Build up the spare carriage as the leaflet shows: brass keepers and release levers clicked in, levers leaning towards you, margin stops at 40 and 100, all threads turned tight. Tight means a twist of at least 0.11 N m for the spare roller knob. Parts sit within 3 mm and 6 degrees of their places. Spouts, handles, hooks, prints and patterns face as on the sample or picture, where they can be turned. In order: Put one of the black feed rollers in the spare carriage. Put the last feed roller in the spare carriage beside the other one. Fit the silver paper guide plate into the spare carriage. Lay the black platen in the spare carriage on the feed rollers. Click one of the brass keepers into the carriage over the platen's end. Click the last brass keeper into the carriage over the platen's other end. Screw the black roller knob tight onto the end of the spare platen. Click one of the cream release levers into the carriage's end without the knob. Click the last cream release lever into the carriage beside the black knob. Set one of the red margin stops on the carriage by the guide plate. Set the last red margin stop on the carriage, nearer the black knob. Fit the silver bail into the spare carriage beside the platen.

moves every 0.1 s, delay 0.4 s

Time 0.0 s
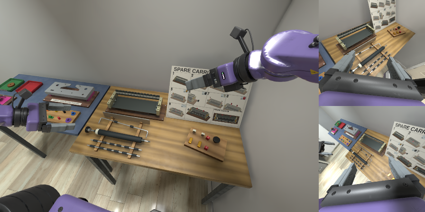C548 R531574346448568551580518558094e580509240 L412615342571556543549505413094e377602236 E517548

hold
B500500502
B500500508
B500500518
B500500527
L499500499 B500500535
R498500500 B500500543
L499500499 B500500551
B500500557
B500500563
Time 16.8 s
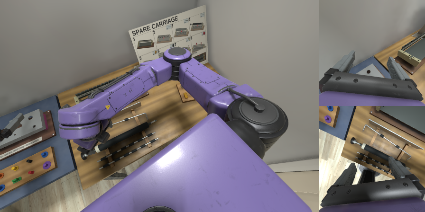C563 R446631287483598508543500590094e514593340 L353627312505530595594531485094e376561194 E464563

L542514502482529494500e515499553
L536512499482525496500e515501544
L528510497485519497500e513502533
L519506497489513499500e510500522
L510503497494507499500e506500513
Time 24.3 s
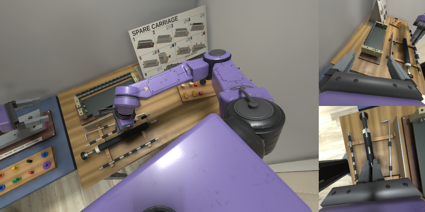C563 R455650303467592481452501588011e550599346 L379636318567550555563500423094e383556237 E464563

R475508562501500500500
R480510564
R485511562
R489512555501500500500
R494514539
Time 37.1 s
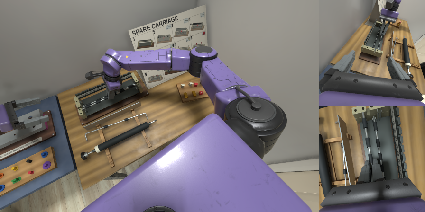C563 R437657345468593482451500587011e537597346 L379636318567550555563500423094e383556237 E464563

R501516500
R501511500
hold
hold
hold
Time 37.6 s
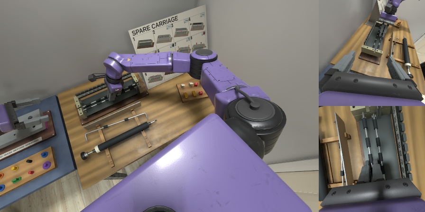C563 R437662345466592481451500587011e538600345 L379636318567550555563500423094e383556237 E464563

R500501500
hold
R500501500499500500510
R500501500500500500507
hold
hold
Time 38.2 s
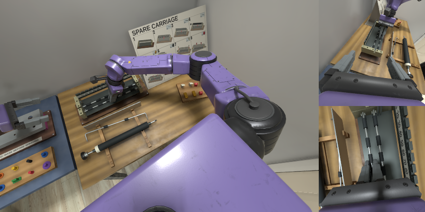C563 R437664345466592481451500587011e538601345 L379636318567550555563500423094e383556237 E464563

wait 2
R500491500
R501481499499500500506
R503467495
R507459487
R511459471500501500500e515488505
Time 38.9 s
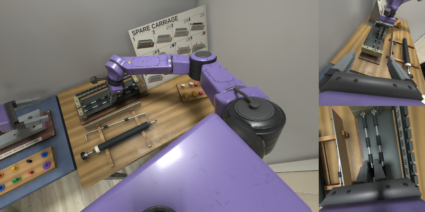C563 R437664345466592481451500587018e538601344 L379636318567550555563500423094e383556237 E464563

R513466457e516493503
R512488448500502500500
R508509450
R504522463
R501522480
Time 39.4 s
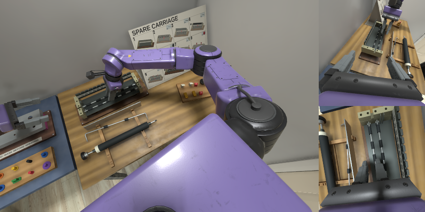C563 R439652342465592481452500587024e542596346 L379636318567550555563500423094e383556237 E464563

R500515492
hold
hold
hold
hold
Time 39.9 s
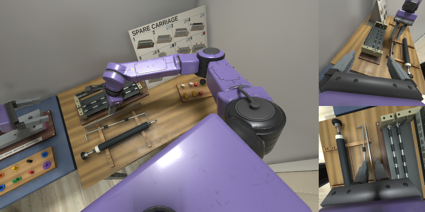C563 R442654324465592482453500588024e544599346 L379636318567550555563500423094e383556237 E464563

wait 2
R501506500
R501512500
R501521499
R500525499
R500523500
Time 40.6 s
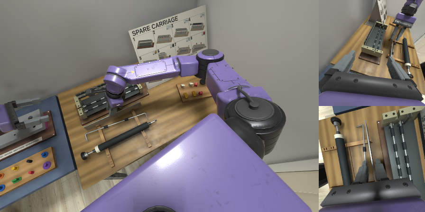C563 R442655324465592481453500588024e544599345 L379636318567550555563500423094e383556237 E464563

R500517500500501500500
R500510500
hold
hold
hold
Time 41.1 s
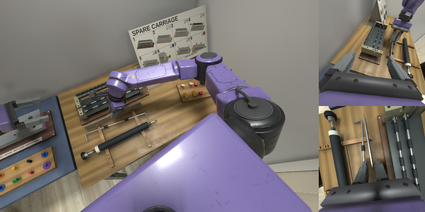C563 R442663324465592481453500588024e544602344 L379636318567550555563500423094e383556237 E464563

R500500500500500500476
hold
hold
hold
R500498500
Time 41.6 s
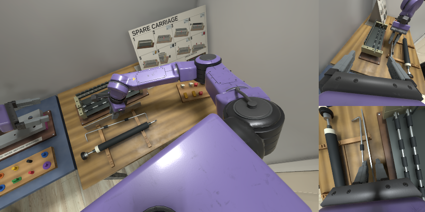C563 R442666324465592482454500589024e544603344 L379636318567550555563500423094e383556237 E464563

R500492500
R500485500
R500481500e501495502
R501482500
R501488499
R501494500
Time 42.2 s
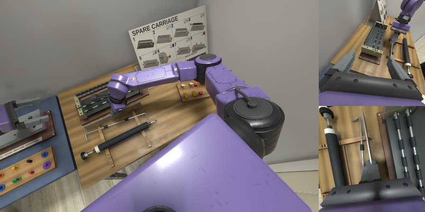C563 R442665324465592481454500589002e544603344 L379636318567550555563500423094e383556237 E464563

R500498500
hold
hold
hold
R500491500
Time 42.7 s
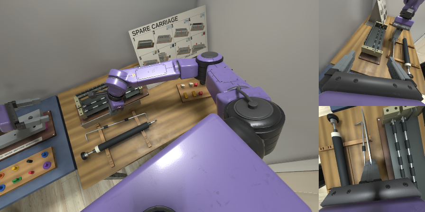C563 R442659324465592482454500589002e544601345 L379636318567550555563500423094e383556237 E464563

R500480502
R498465509501499499500
R496454518
R493453532
R490460543500499499500
R486477553500498499500e484486503
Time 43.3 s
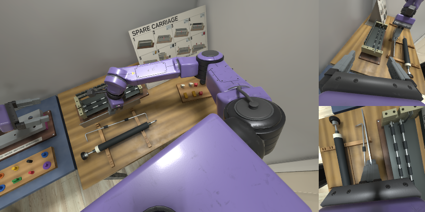C563 R442656324465592482454500589002e544600345 L379636318567550555563500423094e383556237 E464563

R482493557501498499500
R480505556501499499500
R481512549
R486515534
R493516518501500500500
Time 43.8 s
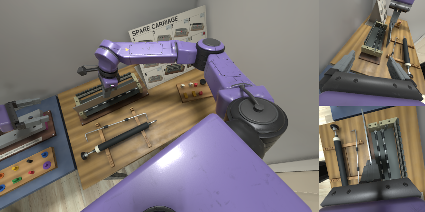C563 R438640340467593481452501588002e541591348 L379636318567550555563500423094e383556237 E464563

R498512506
hold
hold
hold
hold
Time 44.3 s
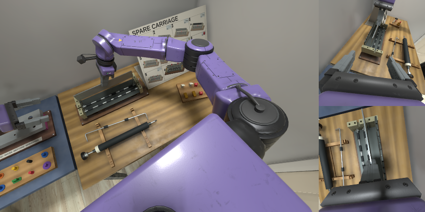C563 R432645355468593482451501587002e532590347 L379636318567550555563500423094e383556237 E464563

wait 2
R500502500
R500505500
R500507500
R500506500
R500504499
R499502499
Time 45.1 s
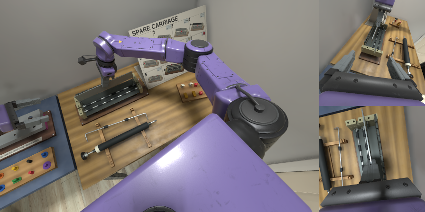C563 R432646355468593482451500587002e531591346 L379636318567550555563500423094e383556237 E464563

R498501498
R498501498
R499502499500500501500
R500504500499500502500
R501509500499500502500
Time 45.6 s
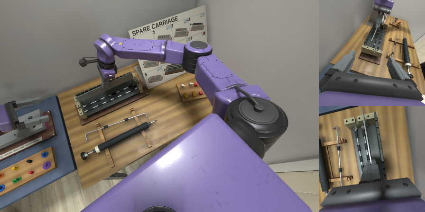C563 R432649355468593482451500587002e531592346 L379636318567550555563500423094e383556237 E464563

R501513501
R501519500500500500500
R499521500
R500520500
R500515500
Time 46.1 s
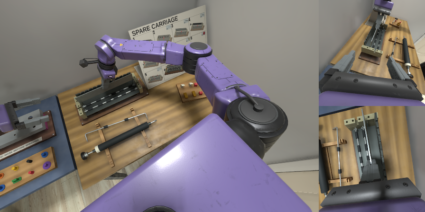C563 R431650355466592481451500587002e531593346 L379636318567550555563500423094e383556237 E464563

R500510500
hold
hold
hold
R500500500500500500512
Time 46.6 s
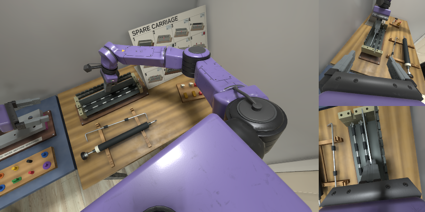C563 R432658355466592481451500587002e531597345 L379636318567550555563500423094e383556237 E464563

hold
hold
hold
hold
hold
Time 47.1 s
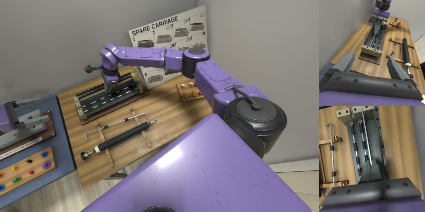C563 R432659355466592481451500587014e531597345 L379636318567550555563500423094e383556237 E464563

R500491500
R501482497500500500538
R505475486
R511473471e518493506
R517473456501500499500e523496505
R522475445501500498500
R526479439501501497500
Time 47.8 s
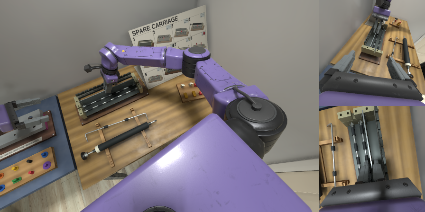C563 R432657355466592481451500587019e531596345 L379636318567550555563500423094e383556237 E464563

R529485436501501496500
R529494435501501496500
R528504434501501496500
R525515434501501496500e503511497
R523523436502501496500e497517495
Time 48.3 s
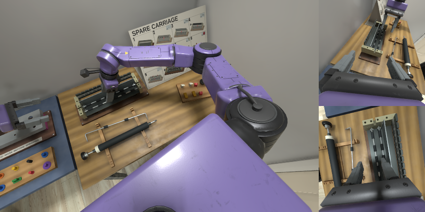C563 R438646338467593482452499587052e540594347 L379636318567550555563500423094e383556237 E464563

R519530440
R516532447501501497500
R511530463
R506525480
R502516493
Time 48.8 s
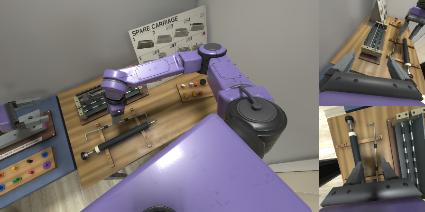C563 R449648311472595485453500588052e544596347 L379636318567550555563500423094e383556237 E464563

R501508498
hold
hold
hold
hold
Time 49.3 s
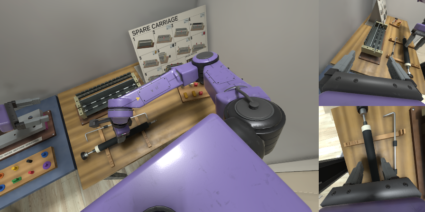C563 R454659297474596486454500589052e542602344 L379636318567550555563500423094e383556237 E464563

hold
R500506501
R500512500500499500500
R500520500
R500524500
R500523500
R501518500
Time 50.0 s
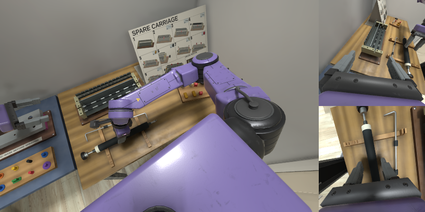C563 R454660296474596486454500589052e542602344 L379636318567550555563500423094e383556237 E464563

hold
hold
R500501500
hold
R500500500500500500460
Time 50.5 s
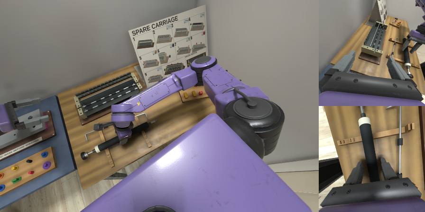C563 R454669296474596486453500588052e542605343 L379636318567550555563500423094e383556237 E464563

R500500500500500500460
R500500500500500500460
hold
R500496500
R500489500
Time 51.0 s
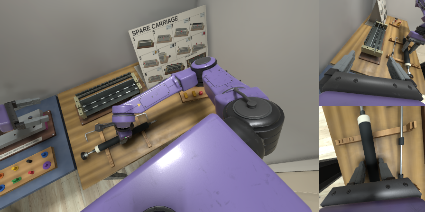C563 R454670297474596486453500588030e542606342 L379636318567550555563500423094e383556237 E464563

R500482500e500495502
R500479500
R501481499
hold
R500493500
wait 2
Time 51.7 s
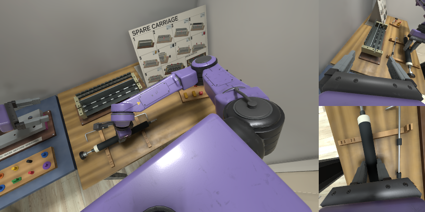C563 R454666296474596486453500588030e542605343 L379636318567550555563500423094e383556237 E464563

hold
R500490502
R500480505
R499465516501500501500
R498456527502500501500
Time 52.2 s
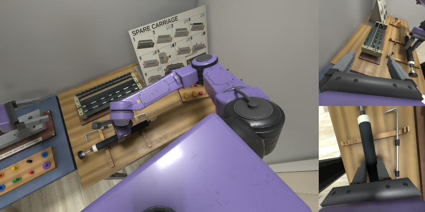C563 R454664296474596486453500588030e542604343 L379636318567550555563500423094e383556237 E464563

R496452539503500501500
R494455546503499500500e508474509
R491463553503499501500
R487472558503499501500
R482486560504500501500
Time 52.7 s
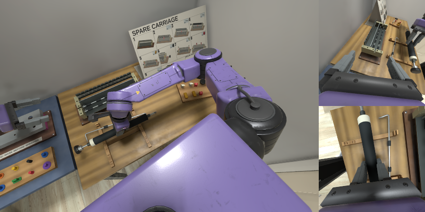C563 R453653302474596487453499588030e543599346 L379636318567550555563500423094e383556237 E464563

R477498559504500501500
R471510556504500501500
R468518553504499501500e476505497
R467521548e473509495
R470522541503500501500
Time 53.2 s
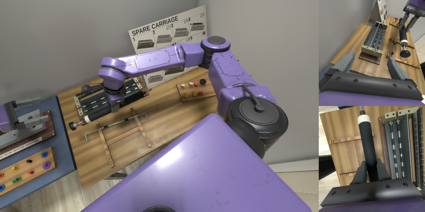C563 R448641325473596491452495587030e545589348 L379636318567550555563500423094e383556237 E464563

R479520527
R490518514502500501500
R497511504
hold
hold
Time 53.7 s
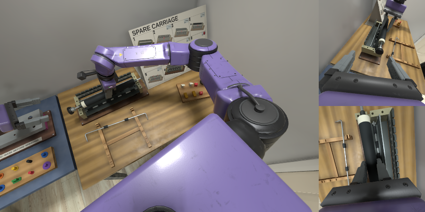C563 R436649345473596494451491587030e536591347 L379636318567550555563500423094e383556236 E464563

R501499499
hold
hold
hold
hold
hold
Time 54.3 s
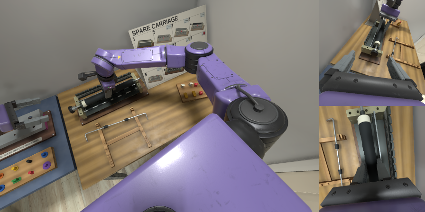C563 R434653348472596496451490586030e533593346 L379636318567550555563500423094e383556237 E464563

R500497499
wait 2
R501500499
R501502500
R501505500
R501504500
R500502499
R499500499
R498499499
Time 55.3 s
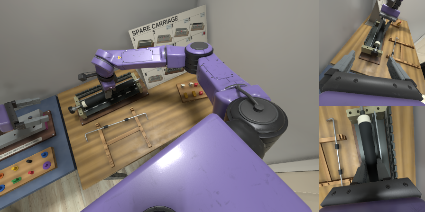C563 R434654347472596496451490586030e533593346 L379636318567550555563500423094e383556237 E464563

R498499498
R499501498499500502500
R500504499499500503500
R501508499
R501511499
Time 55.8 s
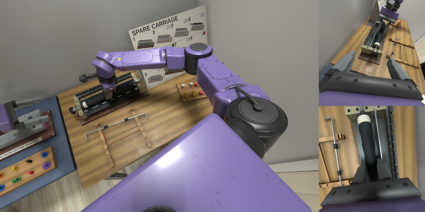C563 R434656347472596496451490586030e532594346 L379636318567550555563500423094e383556237 E464563

R501509500
hold
hold
R501499500500500500500
hold
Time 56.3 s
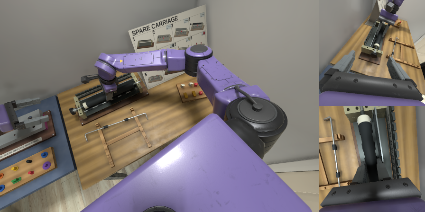C563 R433659347470595495451489587030e533596345 L379636318567550555563500423094e383556236 E464563

hold
R500501500500500500510
R500501500500500500504
hold
R500501500
hold
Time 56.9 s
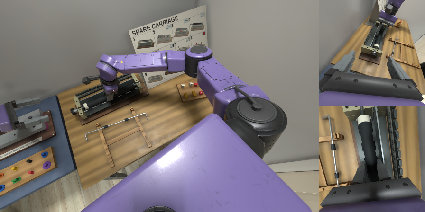C563 R434660347470595494451489587030e533596345 L379636318567550555563500423094e383556237 E464563

hold
hold
hold
hold
hold
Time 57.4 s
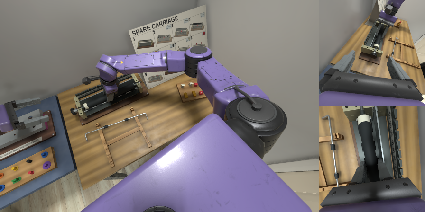C563 R433660347470595494451489587034e533597345 L379636318567550555563500423094e383556237 E464563

hold
hold
hold
hold
R500491499
R501481498
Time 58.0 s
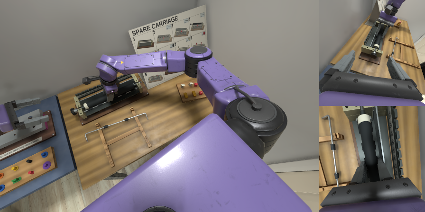C563 R433660347470595494451489587034e533597345 L379636318567550555563500423094e383556237 E464563

R503467498500501500500
R506458498500504499497
R511451498499510499500
R518449499499517499500e518481507
R527453502499522499500
R534458504499524499500
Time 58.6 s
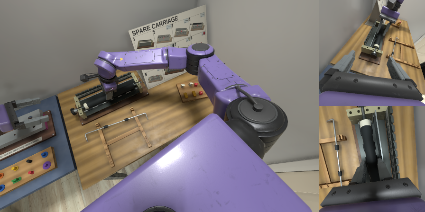C563 R434653347469595495452489587034e534594346 L379636318567550555563500423094e383556237 E464563

R541465507499525498500
R545471508498525498500
R549478510498525498500
R551484512498525499500
R552490514498525499500
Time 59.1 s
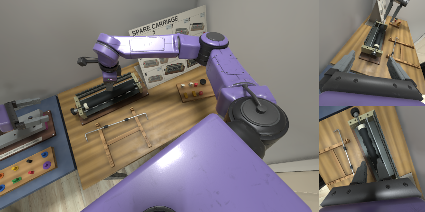C563 R443634347470595502476491597031e542586349 L379636318567550555563500423094e383556237 E464563

R553495515498526499500
R553502516498526498500e544499488
R552507518498525498500
R550513518498525499500
R549518518498525499500
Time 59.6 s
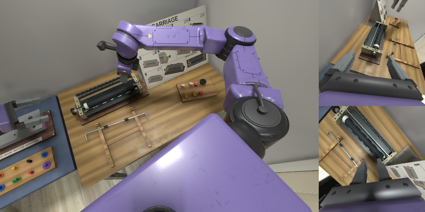C563 R464626352473596510511493599031e560581349 L379636318567550555563500423094e383556237 E464563

R548522515498525499500
R547525513498525499500
R547527509499525500500
R547528505499525500500
R547528501498525500500
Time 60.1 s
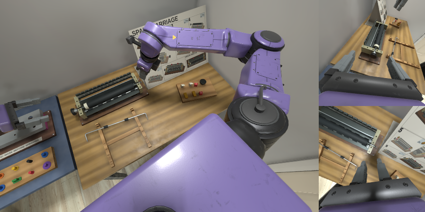C563 R485630359479596516546496589031e578581343 L379636318567550555563500423094e383556237 E464563

R548527498498525500500
R548525495498525500500
R548525492499524500500
R548524491499524500500
R548524489498524501500
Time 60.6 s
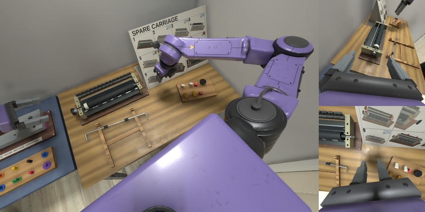C563 R504642362486597520575498566031e592579334 L379636318567550555563500423094e383556237 E464563

R550523487498522501500
R548523487499518501500
R536522489500512500500
R521520493
R508514497
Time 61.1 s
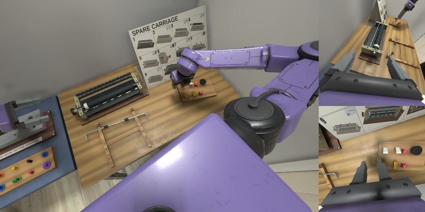C563 R524652359492597522593500536031e603573323 L379636318567550555563500423094e383556237 E464563

hold
hold
hold
hold
hold
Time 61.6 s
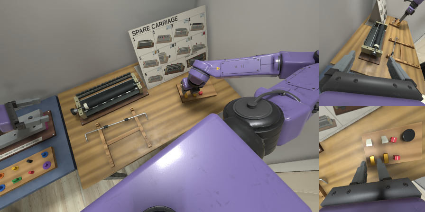C563 R536660355495597522597500523031e609569315 L379636318567550555563500423094e383556237 E464563

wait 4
R500500500
hold
hold
R500506501
R500512501
R500520501
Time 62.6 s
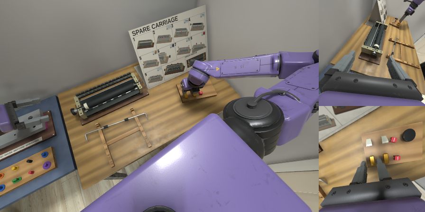C563 R536660355495597522597500523031e609569315 L379636318567550555563500423094e383556237 E464563

R500525501
R500523500
R500518500
hold
hold
R500501500
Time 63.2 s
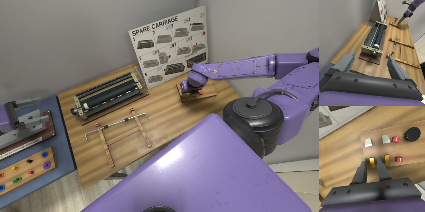C563 R536666356495597522597500523031e607571318 L379636318567550555563500423094e383556237 E464563

hold
R500500500499500500469
hold
hold
hold
R500496500
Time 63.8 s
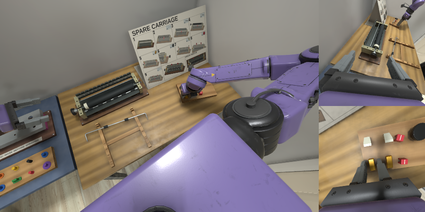C563 R536671356495597522597500523031e606573319 L379636318567550555563500423094e383556237 E464563

R500489500
R500483500
R500481500e503491493
R500485500
R500491499
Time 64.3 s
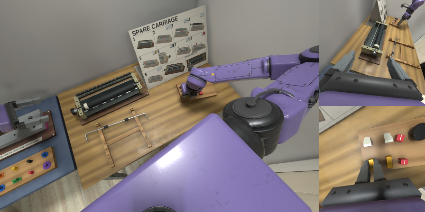C563 R536670356495598521597500523015e606573319 L379636318567550555563500423094e383556237 E464563

hold
hold
hold
R493495500
R484490500
